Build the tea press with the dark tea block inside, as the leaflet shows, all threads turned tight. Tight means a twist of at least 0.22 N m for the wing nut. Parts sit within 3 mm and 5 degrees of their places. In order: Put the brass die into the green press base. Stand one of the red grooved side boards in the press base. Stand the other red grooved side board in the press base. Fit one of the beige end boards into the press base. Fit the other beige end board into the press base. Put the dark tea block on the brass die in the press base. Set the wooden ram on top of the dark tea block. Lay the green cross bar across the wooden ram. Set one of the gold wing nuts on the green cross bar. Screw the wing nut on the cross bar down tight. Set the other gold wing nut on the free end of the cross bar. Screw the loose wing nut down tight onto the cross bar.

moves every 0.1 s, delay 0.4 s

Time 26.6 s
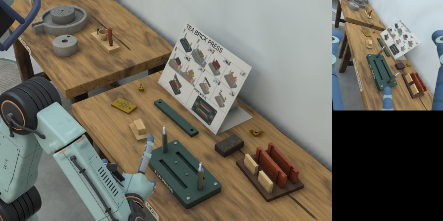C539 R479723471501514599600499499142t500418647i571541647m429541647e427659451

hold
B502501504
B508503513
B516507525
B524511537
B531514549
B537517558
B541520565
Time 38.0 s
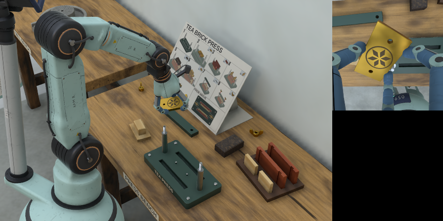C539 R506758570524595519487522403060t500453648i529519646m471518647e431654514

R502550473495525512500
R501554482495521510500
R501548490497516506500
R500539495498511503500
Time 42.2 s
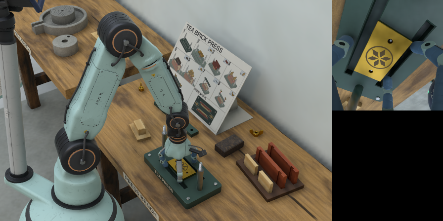C539 R509804543503600504416505446090t500435646i541524646m459524646e468664532

R501499500t500511500i495497500m505497500
R501492500t500517500i490494500m510494501
R501484501t500515500i489494500m510494501
R506476505501500498500t500512500i489494500m510494500
R515471510502501495500t500512500i491495500
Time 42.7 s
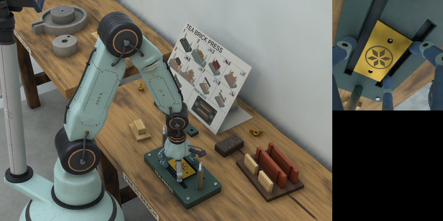C539 R509804543503600504416505446087t500439647i540523647m460523646e468664532

R530472519504501489500t500512500i495497500m505497500
R542477528507502483500t500512500i497498500m504498500
R550482531509503480500t500503499i495497498m505497498
R554486529509503481500t500510496i484491493m517490493
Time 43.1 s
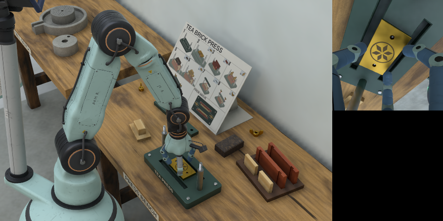C539 R511796544506600505416508446056t500458647i528516647m471516647e460660529

R558490524507503487500t500504499i496497499m504498499
R561492518504504492500t500512497i489494496m511494496
R564494510502504495500t500498502i505503503m495503503
R564495502500504498500t500497502i509505503m492504503
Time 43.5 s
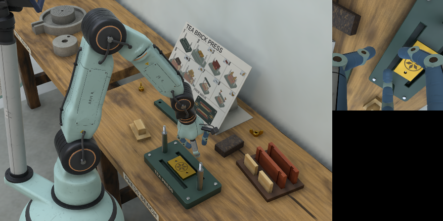C539 R531785556530594515420534451039t500469646i522513646m478513646e460660530

R564496494497504505500
R564498487494504512500
R557500482492503517500
R549502480492503519500
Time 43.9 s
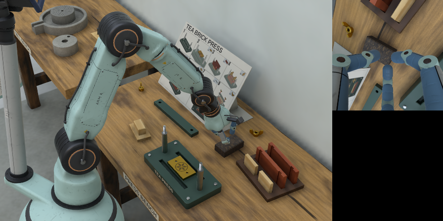C539 R559782562541590517421544457024t500476645i515509644m484509644e475667534

R544503481493502518500
R540506483495501515500
R532509485497501511500
R519511490498501505500
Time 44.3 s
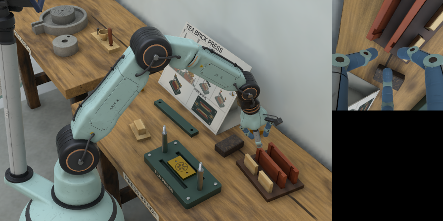C539 R584781555521597507412522458037t500473646i523513646m477513646e498685534

R509510496
R503505500500500500500
hold
hold
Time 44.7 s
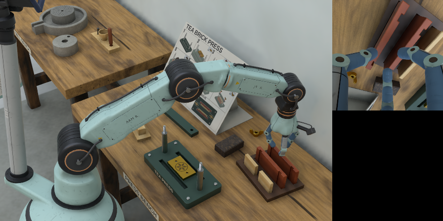C539 R599785547500600500409500459038t500473646i524513646m477513646e515708531

hold
R500506503
R501512506500499499500
R501516505
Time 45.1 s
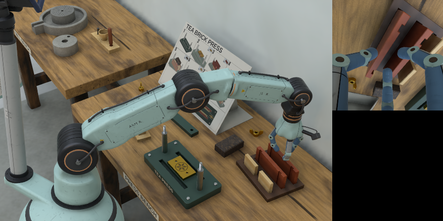C539 R600787547500600500409500459038t500473646i524513646m477513646e516710530

R500517502
R500515501
R500510500
hold
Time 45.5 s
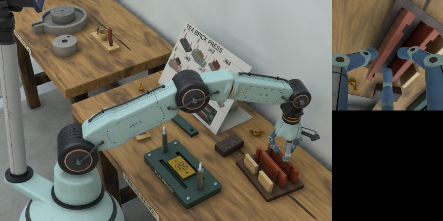C539 R600792549500600500409500459038t500473646i524513646m477513646e516712531

R500501500
hold
hold
Rt500511500i490494500m510495500
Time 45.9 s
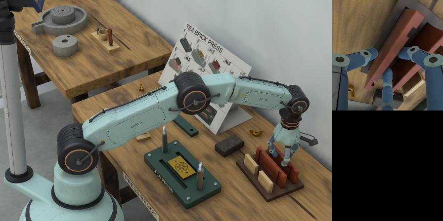C539 R600796549501600500409500459038t500473646i524513646m477513646e517714532

hold
Rt500512500i489494500m511494500
Rt500503499i496498498m504498498
Rt500511494i486491491m514491491
Rt500520487i476484481m523484481
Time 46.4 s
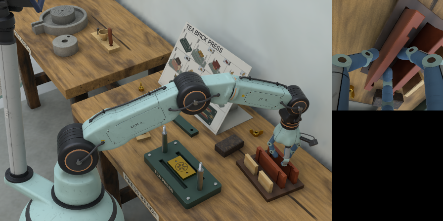C539 R600796549501600500409500459023t500481647i517510647m483510647e517714532

Rt500525484i475483480m524483480
Rt500524485i480485483m520485483
Rt500525486i480484483m521484483
Rt500525486
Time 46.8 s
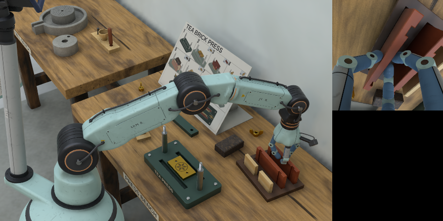C539 R600796549501600500409500459009t500483646i507508642m494508642e517714532

hold
hold
R500492500t500525485
R500483500
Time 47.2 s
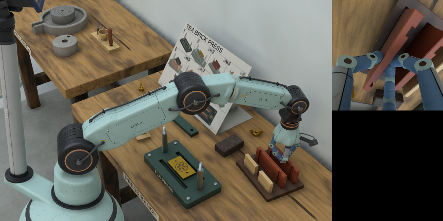C539 R600796549501600500409500459007t500484646i506508642m495508642e517714532

R500471500501496498500
R498461500501490495500
R491451503502484488500
R482448507503479482500
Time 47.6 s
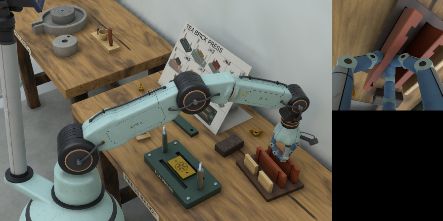C539 R600793549501600500409501459007t500484646i506508642m495508642e517712532

R468462513502476480500
R457479517500474479500
R450490518497469480500
R445494517493464481500
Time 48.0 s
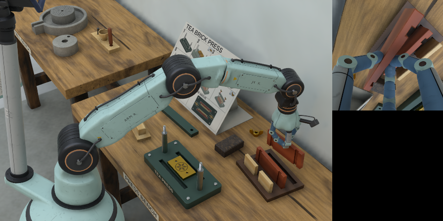C539 R597773550518598505422517439007t500484646i506508642m495508642e503690531

R445496514489460483500
R447496510485458488500
R450496506482458491500
R453496502480458493500
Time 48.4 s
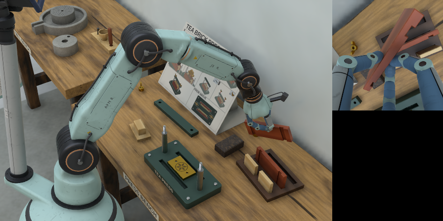C539 R577766559544589515466531411007t500484646i506508642m495508642e476667532

R454496497479458494500
R455496494479458494500
R456495489479458494500
R455495484479458495500
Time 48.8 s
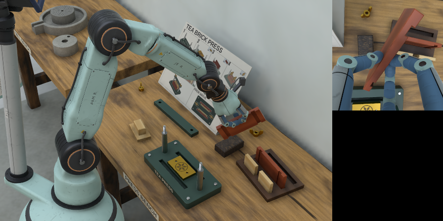C539 R555764562547586520531505405007t500484646i506508642m495508642e458659528

R455495480479458498500
R454495476478458502500
R454498472478460507500
R453503468479461513500
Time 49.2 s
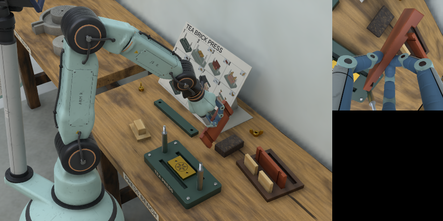C539 R534762558543588521580474445007t500484646i506508642m495508642e441655523

R461518472482466516500
R477539483486471516500
R491550492490477514500
R498547497493484510500
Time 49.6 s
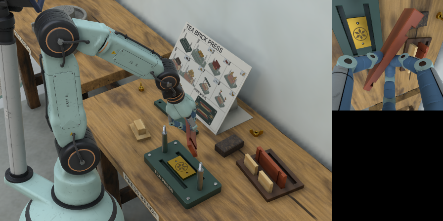C539 R513762546524596512596474512007t500484646i506508642m495508642e428654518

R499535499497490506500
R499524500499493503500
R500513500
R500505500500499500500
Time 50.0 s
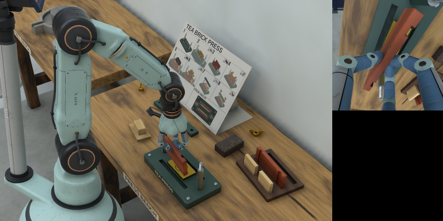C539 R506781541503600501588497547007t500484646i506508642m495508642e445656524

hold
hold
hold
R501500499500500501500
